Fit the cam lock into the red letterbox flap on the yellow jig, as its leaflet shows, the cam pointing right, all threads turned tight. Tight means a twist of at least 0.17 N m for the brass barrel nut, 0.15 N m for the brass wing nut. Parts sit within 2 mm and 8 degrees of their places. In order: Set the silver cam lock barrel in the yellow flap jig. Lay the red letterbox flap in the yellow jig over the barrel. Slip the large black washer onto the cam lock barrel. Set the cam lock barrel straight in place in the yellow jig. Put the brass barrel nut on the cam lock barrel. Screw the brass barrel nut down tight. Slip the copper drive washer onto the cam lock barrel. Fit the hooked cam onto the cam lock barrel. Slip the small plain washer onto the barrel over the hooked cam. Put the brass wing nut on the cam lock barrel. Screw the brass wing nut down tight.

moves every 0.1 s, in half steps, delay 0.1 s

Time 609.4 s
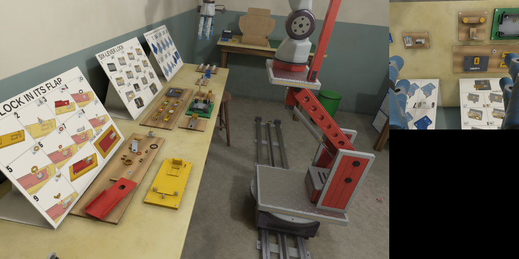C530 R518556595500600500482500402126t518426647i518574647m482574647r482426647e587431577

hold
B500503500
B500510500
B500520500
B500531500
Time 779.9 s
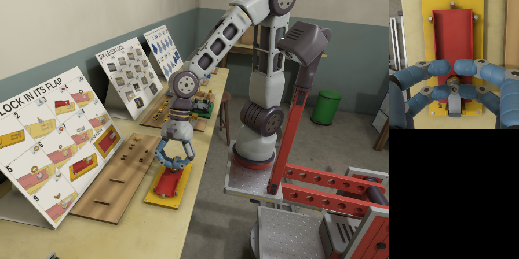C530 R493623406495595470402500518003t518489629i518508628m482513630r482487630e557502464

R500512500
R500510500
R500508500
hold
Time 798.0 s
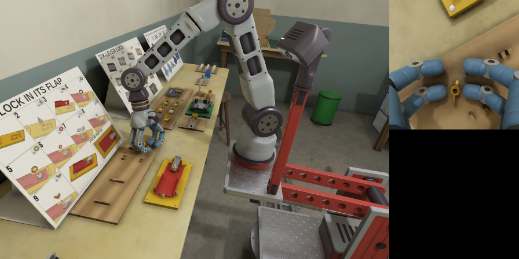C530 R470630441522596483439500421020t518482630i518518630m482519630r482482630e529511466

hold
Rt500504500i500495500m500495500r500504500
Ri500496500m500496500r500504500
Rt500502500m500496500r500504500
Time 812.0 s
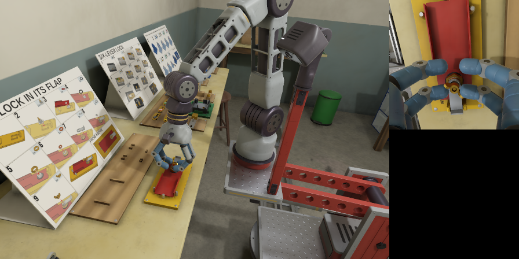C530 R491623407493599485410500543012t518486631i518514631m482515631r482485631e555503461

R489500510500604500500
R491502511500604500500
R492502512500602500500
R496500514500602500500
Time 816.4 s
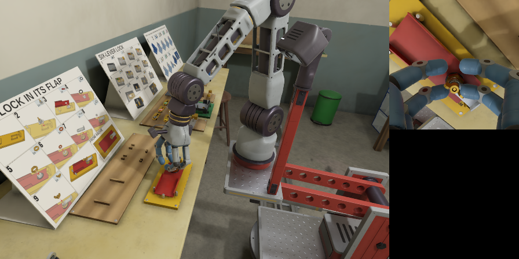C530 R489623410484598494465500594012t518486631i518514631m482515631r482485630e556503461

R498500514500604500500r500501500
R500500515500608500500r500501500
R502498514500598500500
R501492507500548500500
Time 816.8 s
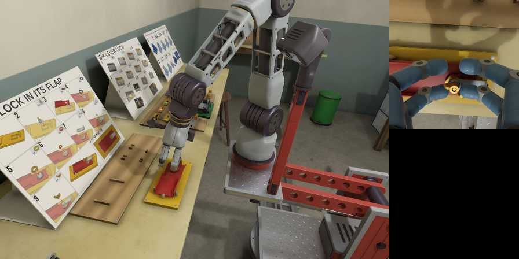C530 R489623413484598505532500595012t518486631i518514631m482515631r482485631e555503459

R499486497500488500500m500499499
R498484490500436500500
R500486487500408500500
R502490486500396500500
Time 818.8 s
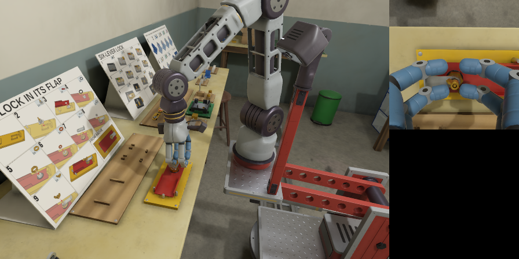C530 R498621412517598499498500400012t518486631i518514631m482514631r482486630e550505457

R500516500
R500508500
hold
hold
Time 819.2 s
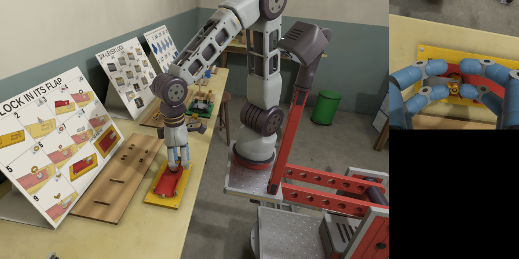C530 R498623412517598500501500400012t518486631i518514631m482514631r482486630e549505456

R501500498500506500500
R499500493500544500500
R499498488500584500500
R495498487500608500500
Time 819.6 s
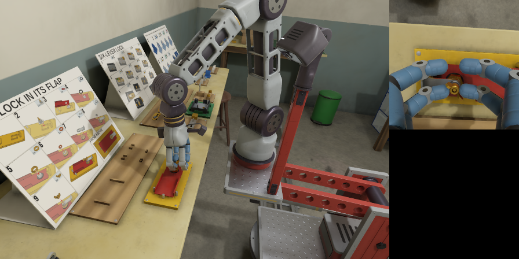C530 R498623410517598495473500404012t518486631i518514631m482514631r482486630e549505457

R492498488500612500500
R488500488500612500500m500500499
R487500490500612500500
R485500493498612499500
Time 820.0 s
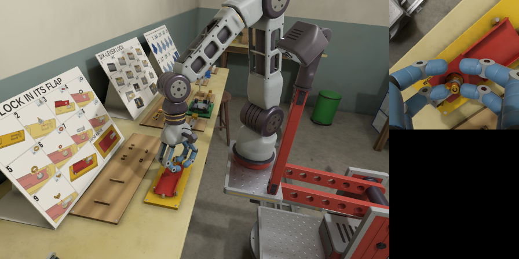C530 R496623407508599485413500451012t518486631i518514631m482515631r482485630e552504460

R484498497498612499500m500499499
R483500499500612500500
R484500501500608500500
R485500504500606500500m500498499
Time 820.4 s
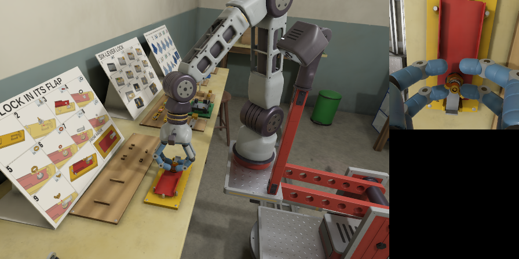C530 R492623407494598484406500534012t518486631i518514631m482515631r482485631e555503461

R488500508500604500500r500501500
R489500510500604500500r500501500
R491500511500602500500
R494500513500602500500
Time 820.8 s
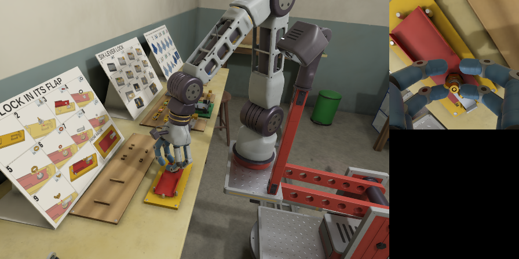C530 R489623409485599491452500588012t518486631i518514631m482515631r482485631e556503461

R496500514500602500500
R498500514500604500500
R500500515500608500500
R502498514500590500500r500501500
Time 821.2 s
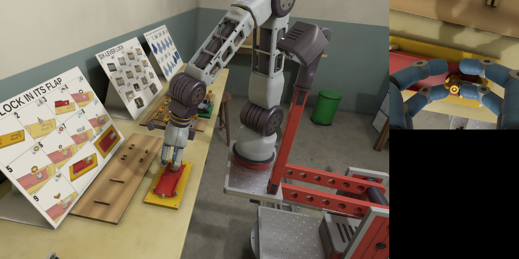C530 R489623412483598502514500599012t518486631i518514631m482514631r482485631e556503460

R502490505500538500500
R500484496500478500500
R499482488500430500500r500501499
R498488486500404500500
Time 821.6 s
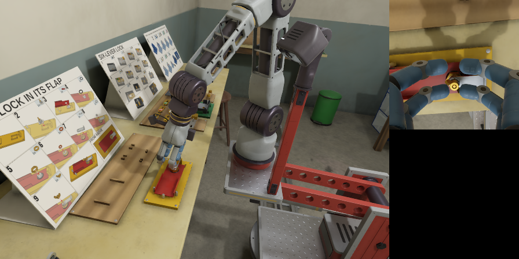C530 R489620412483599500502500600012t518486631i518514631m482514630r482486631e557503461

R500492485500394500500m500501500
R504496486500394500500r500499500
R508498486499396502500
R509500489499396502500
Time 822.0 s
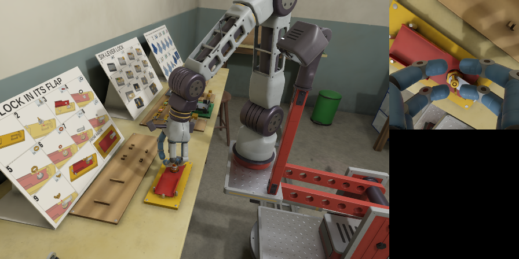C530 R490619408487598488434500575012t518486631i518514631m482514630r482486631e558502463

R510500492500396500500
R512502492500394500500
R514500493500392500500
R517500497500386500500
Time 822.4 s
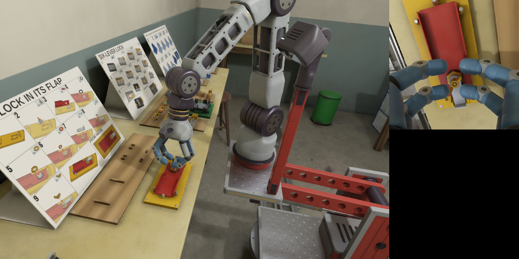C530 R493620407497598483402500520012t518486631i518514631m482515630r482485631e557503462

R517500501500382500500
R517502506500380500500
R516500507500378500500
R515500511500376500500
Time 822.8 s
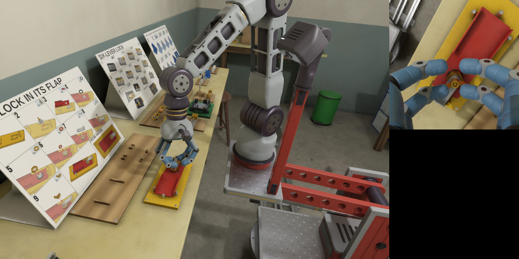C530 R497619408512598487426500433012t518486631i518514631m482515630r482485631e553503461

R511500514500374500500
R506504516500380500500
R504510515500392500500
R502516510500428500500
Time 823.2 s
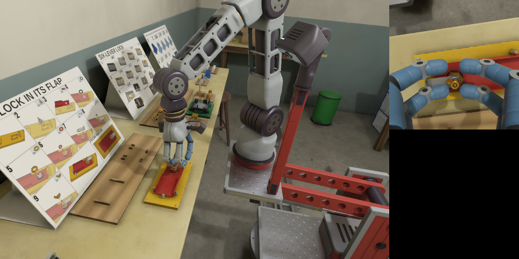C530 R498621412518598499496500400012t518486631i518514631m482515630r482485631e550504458

R501520503500474500500
R500514496500532500500
R498506490500578500500
R495500487500604500500
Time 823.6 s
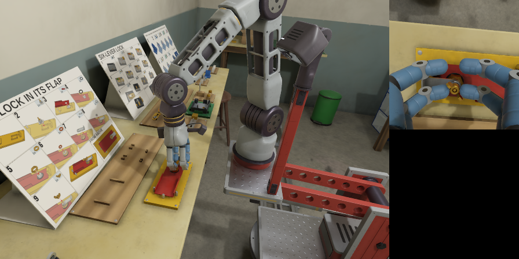C530 R498623411517598496477500403012t518486631i518514631m482515630r482485631e549505457

R491500485500612500500
R489500486500614500500m500499500
R487500490500614500500
R485500493500612500500r500501500
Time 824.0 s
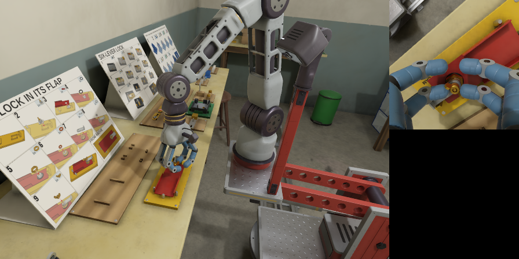C530 R496623407508599485410500456012t518486631i518514631m482515630r482485631e552504459

R485500495500612500500
R483500499500610500500m500499500
R484500501498610499500
R485500504498606499500
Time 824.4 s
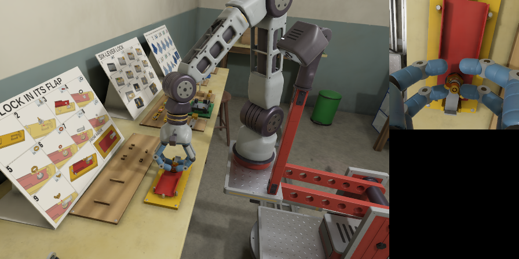C530 R492623407495598483405501531012t518486631i518514631m482514630r482485631e555503461

R488500508500604500500
R489500510500602500500
R491500511500602500500
R492500512500602500500r500501499
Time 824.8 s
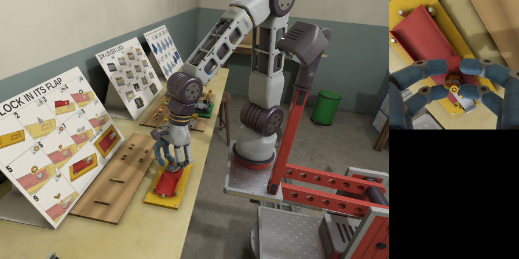C530 R489623409486599489441501581012t518486631i518514631m482514631r482485631e556503461

R494500513500604500500
R498500514500604500500r500501499
R501500516500608500500
R502500514500598500500r500502499
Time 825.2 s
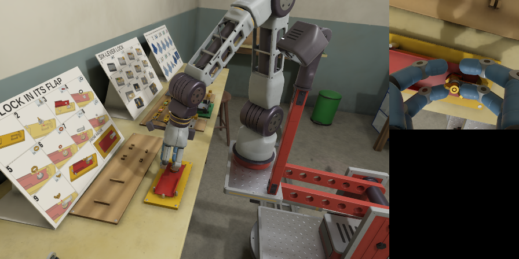C530 R489623412483599501510500600012t518486631i518514631m482514631r482485631e556503460

R501492507500548500500
R499486497502488501500
R498482490500436500500
R498486486500408500500
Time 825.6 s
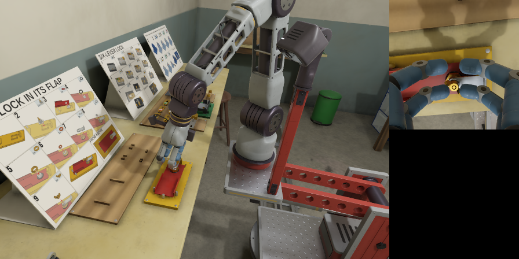C530 R489621412483598502513500599012t518486631i518514631m482514631r482487630e557503460

R500490485500396500500r500499501
R505496485500396500500
R507498485500396500500
R508500488499396502500
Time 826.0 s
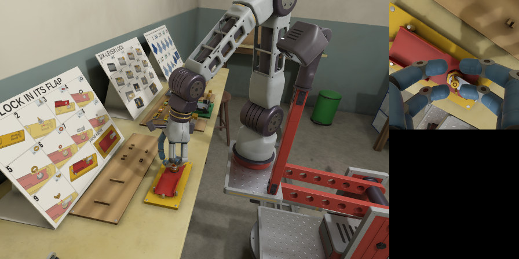C530 R490620409487599489437500578012t518486631i518514631m482514631r482486631e558502462

R510500492499396502500
R514500493500394500500
R516500494500392500500
R515500496500388500500
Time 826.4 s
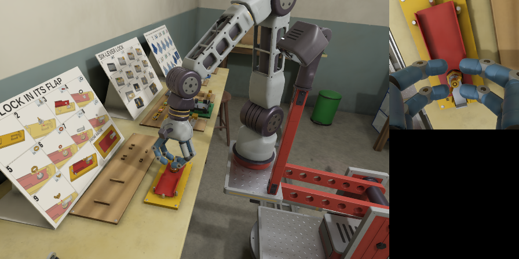C530 R493620407497598483401500515012t518486631i518514631m482514631r482486631e557503462

R515500500500384500500
R516502503500380500500
R516502507500378500500
R515500511500376500500
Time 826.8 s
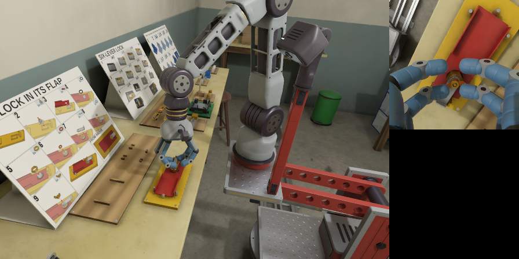C530 R497620408511598486423500436012t518486631i518514631m482514631r482486631e553503461

R513500515500374500500
R509504515500378500500
R504508515500388500500
R501514512500420500500
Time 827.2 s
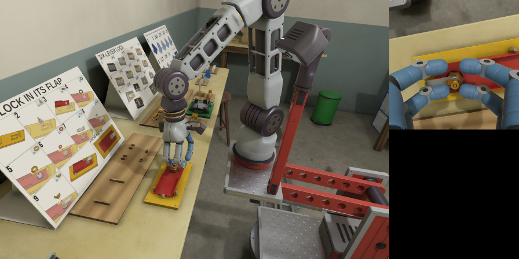C530 R498621411517598498493499400012t518486631i518514631m482514631r482486631e550504458

R502518505
R502516501
R500508500
hold
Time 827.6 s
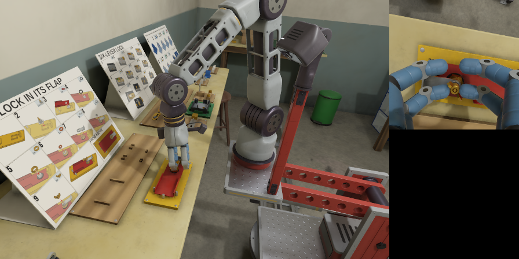C530 R498623412518598500502499400012t518486631i518514631m482514631r482486631e549505456

hold
R499500497502508501500
R499498493502544501500
R497498488500584500500
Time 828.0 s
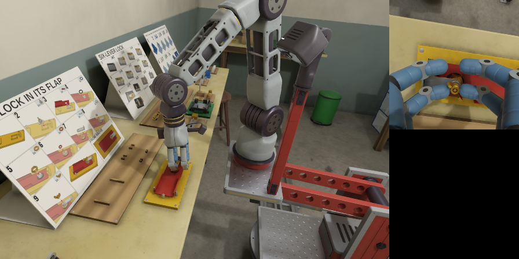C530 R498623411517599497482500402012t518486631i518514631m482514631r482486631e549505457

R493498486498608499500
R491500485498612499500
R490500489500612500500
R487500490500612500500
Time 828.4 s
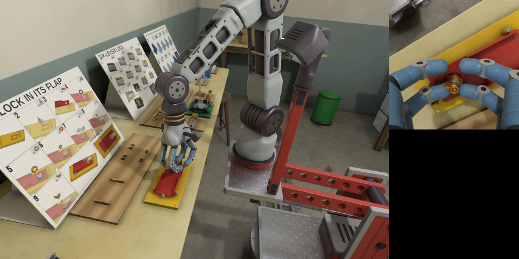C530 R496623408510599486418500442012t518486631i518514631m482514631r482485631e551504459

R485500493500612500500
R484500497500612500500
R483500499500610500500
R484500501500608500500
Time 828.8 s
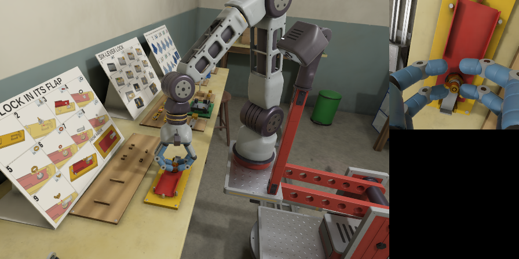C530 R492623407497599483401500516012t518486631i518514631m482514631r482485631e554503461

R485500504497606501500r500501499
R486500507497604501500
R489500510500604500500
R491500511501604498500
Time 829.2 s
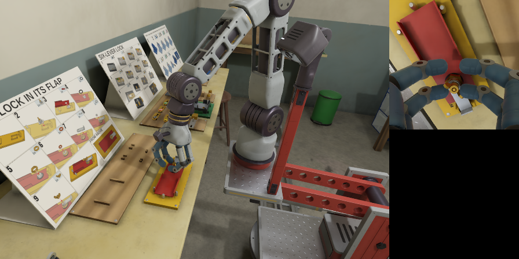C530 R490623409487599489437500578012t518486631i518514631m482514631r482485631e556503461

R492500512500602500500m500500499
R494500513500602500500
R498500514500604500500
R501502516500608500500
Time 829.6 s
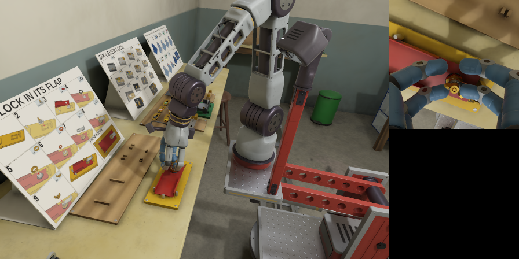C530 R488623412483598500504500600012t518486631i518514631m482515630r482485631e556503460

R502498514500590500500m500499500r500501499
R500490504500536500500
R500484496500478500500
R499482488500430500500r500502500
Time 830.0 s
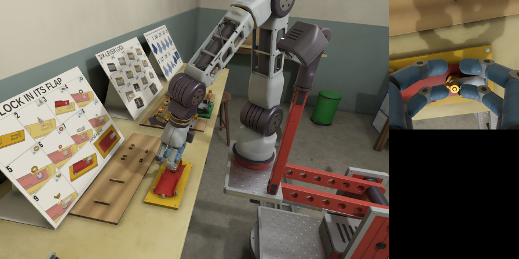C530 R489621413483598503519500598012t518486631i518514631m482514630r482486630e556503460

R500486487500404500500r500500501
R500492485500394500500
R504498486500396500500
R507500485500396500500
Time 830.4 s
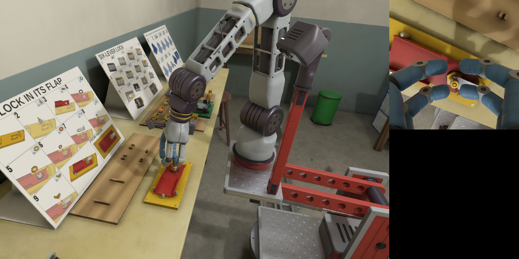C530 R489620409485599491449500586012t518486631i518514631m482514630r482486631e558502462

R509500489499396502500
R510500492499394502500
R514500493500394500500
R516500494500392500500
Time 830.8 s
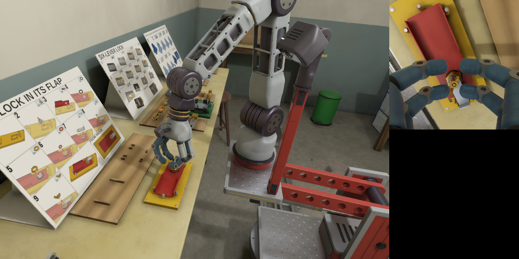C530 R492620407493598484408500538012t518486631i518514631m482514630r482486631e557502462

R517500497500388500500
R517500501500382500500
R515500505500378500500
R514500508500376500500
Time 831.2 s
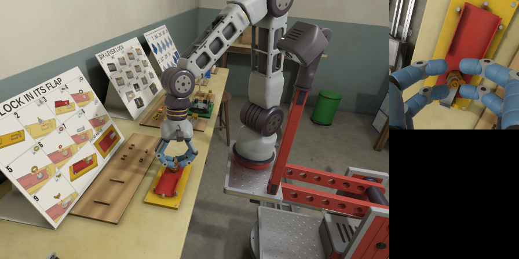C530 R495620407507598484409500459012t518486631i518514631m482514630r482486631e554503461

R515500511500376500500
R511502514500376500500
R509504515500382500500
R504510515500392500500
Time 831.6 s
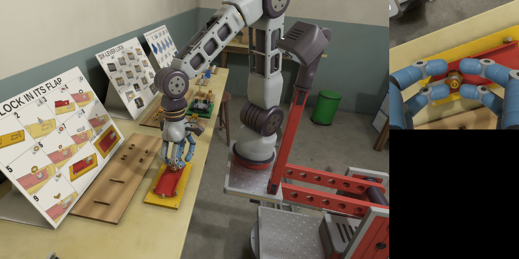C530 R498620410517598495471500404012t518486631i518514631m482514630r482486631e551504458

R502514510500428500500
R500520504502472501500
R500514496502532501500
R497506488500580500500
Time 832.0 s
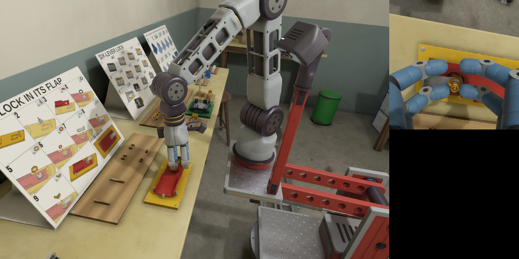C530 R498623411517598498486500401012t518486631i518514631m482514630r482486631e549505456

R494500484500606500500
R493500486500612500500
R490500489500612500500
R487500490497612501500
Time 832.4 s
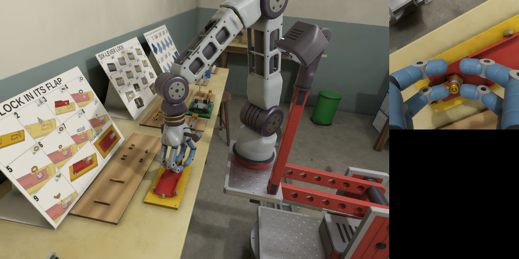C530 R497623408512599488427500432012t518486631i518514631m482515631r482486631e551504459

R485500493497612501500
R485500495500612500500
R483500499500612500500
R484500501500610500500r500500499
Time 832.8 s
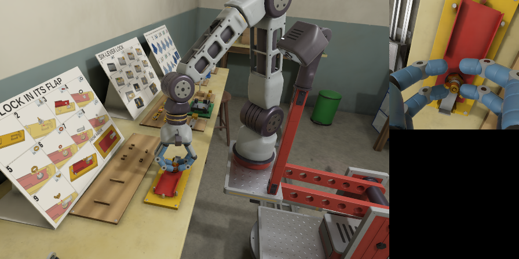C530 R493623407498599483401500513012t518486631i518514631m482515630r482485631e554503461

R485500504498606499500
R487500505498604499500r500501499
R488500508500602500500
R491500511500602500500
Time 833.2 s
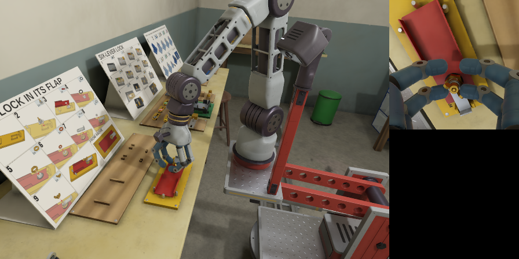C530 R490623409487599488434500575012t518486631i518514631m482514630r482485630e556503461

R492500512500602500500
R494500513500604500500m500500501
R496502514500604500500
R500500515500608500500
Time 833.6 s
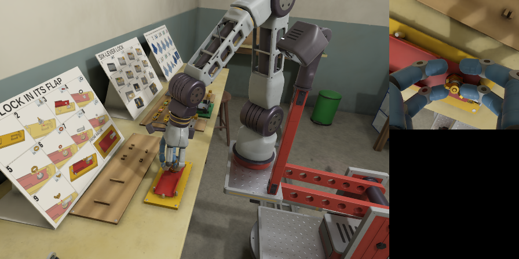C530 R488623411483598498491500600012t518486631i518514631m482515631r482485630e556503460

R502498514500598500500m500499500r500501500
R501492507500548500500m500499499
R499486497500488500500
R498482490500436500500r500502500
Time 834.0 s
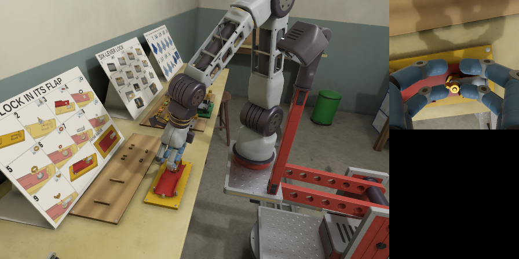C530 R488622413483598503521500598012t518486631i518514631m482515631r482486631e556503459

R500486487502408501500r500501500
R502492486502396501500r500499500
R504496486500396500500r500499500
R506498487500396500500
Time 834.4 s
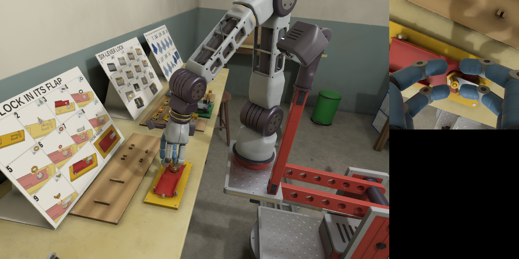C530 R489620410484598493460500592012t518486631i518514631m482514631r482486631e558502462

R508500488500396500500
R511500490500396500500
R512500492500394500500
R514500493500392500500
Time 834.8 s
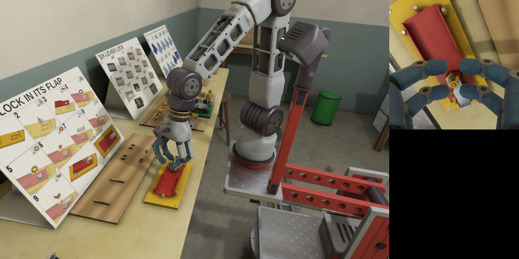C530 R491620407493599485409500542012t518486631i518514631m482514631r482486631e557502462

R515500496500388500500
R518500499500384500500
R518502504500380500500
R516502507500378500500
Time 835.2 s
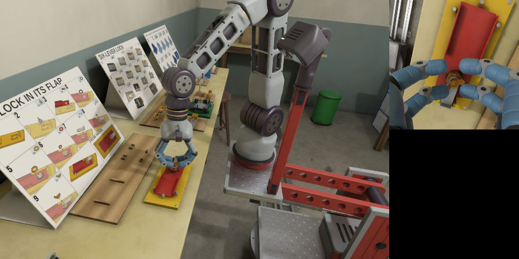C530 R496620407508599485411500454012t518486631i518514631m482514631r482486631e554503461

R515500511500376500500
R511500514500374500500
R508504517501378498500
R506508516501388498500
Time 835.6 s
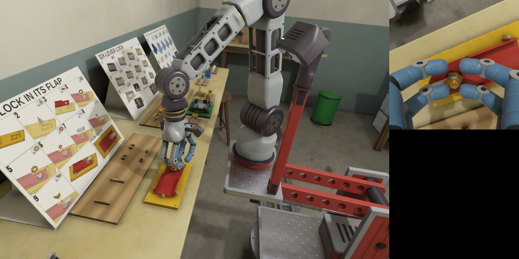C530 R498620410516598494467500406012t518486631i518514631m482514631r482486631e551504458

R501514512500420500500
R500518504
R499516502
hold
